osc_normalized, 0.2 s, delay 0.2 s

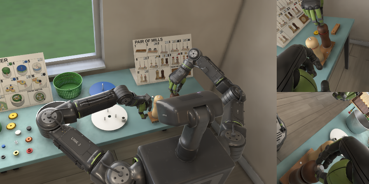R 512 -254 186, -1 0 -100, -27 96 0, 9, tips 15 36 124, 24 60 125, 6 60 125, -10 40 63, -21 39 57. L 370 -26 218, -28 -28 -92, -71 70 0, 13, tips 18 -27 107, 17 -67 108, 6 -44 74, -10 -40 66, -22 -39 59. Base. Camera -336 341 1079, 68 -29 -67, -34 -94 6

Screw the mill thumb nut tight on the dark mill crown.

[0.000, 0.000, 0.000, 0.000, 0.000, 0.000, 1.00, 0.000, 0.000, 0.000, 0.000, 0.000, 0.000, 0.000, 0.000, 0.000, 0.001, 0.003, -0.012, -0.004, -0.001, -0.008, 0.000, 0.000, 0.000, 0.000, 0.000, 0.000, 0.73, 0.000, 0.000, 0.000, 0.000, 0.000, 0.000, 0.000, 0.000, 0.000, 0.000, 0.000, 0.000, 0.000, 0.000, 0.000, 0.000, 0.000, 0.000]
